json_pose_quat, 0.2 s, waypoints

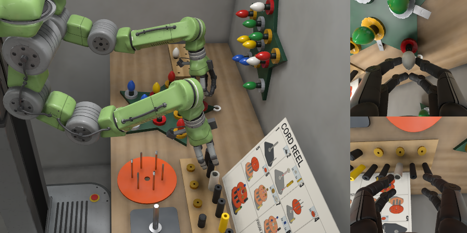R 541 -270 971, 34 0 -94, 0 100 0, 61, tips 18 -38 147, 18 38 147, -18 38 147, -18 -38 146. L 602 67 933, 28 -20 -94, 58 81 0, 23, tips 19 19 146, 18 -20 146, -18 -7 143, -18 8 142. Base. Camera 292 -1079 1879, 13 73 -67, 99 -12 6
{"right": {"position": [0.541, -0.270, 0.971], "rotation": [0.172, 0.001, 0.985, 0.001], "gripper": 0.061, "thumb": [0.018, -0.038, 0.147], "index": [0.018, 0.038, 0.147], "middle": [-0.018, 0.038, 0.147], "ring": [-0.018, -0.038, 0.146]}, "left": {"position": [0.602, 0.067, 0.933], "rotation": [0.164, 0.303, 0.937, -0.052], "gripper": 0.023, "thumb": [0.019, 0.019, 0.146], "index": [0.018, -0.020, 0.146], "middle": [-0.018, -0.007, 0.143], "ring": [-0.018, 0.008, 0.142]}, "base": [0.000, 0.000, 0.000]}

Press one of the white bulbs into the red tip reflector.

{"right": {"thumb": [0.018, -0.039, 0.147]}, "left": {"position": [0.603, 0.067, 0.931], "gripper": 0.008, "thumb": [0.019, 0.010, 0.143], "index": [0.018, -0.008, 0.142], "middle": [-0.018, -0.006, 0.142], "ring": [-0.018, 0.008, 0.141]}}
